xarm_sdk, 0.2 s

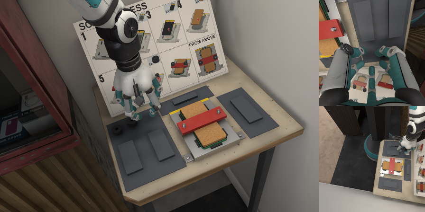R 472 291 82, 0 0 -100, -47 88 0, 44, tips 0 -34 146, 27 -9 146, 17 23 146, -17 23 146, -27 -9 146. Camera 423 -204 575, 13 69 -71, 92 -35 -17
arm.set_servo_cartesian([472.5, 291.3, 82.1, -180.0, 0.0, -152.1])
arm.set_gripper_position(237)
arm.move_thumb(0.0, -33.7, 146.2)
arm.move_index(26.8, -8.8, 146.1)
arm.move_middle(16.7, 22.7, 146.0)
arm.move_ring(-16.5, 22.8, 146.2)
arm.move_little(-26.9, -9.0, 146.0)

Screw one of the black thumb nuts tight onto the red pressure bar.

arm.set_servo_cartesian([456.6, 301.0, 79.3, -179.9, 0.0, -148.8])
arm.set_gripper_position(229)
arm.move_thumb(0.0, -30.1, 145.9)
arm.move_index(26.4, -8.7, 145.9)
arm.move_middle(16.3, 22.1, 145.8)
arm.move_ring(-16.2, 22.1, 146.1)
arm.move_little(-26.4, -8.8, 145.9)
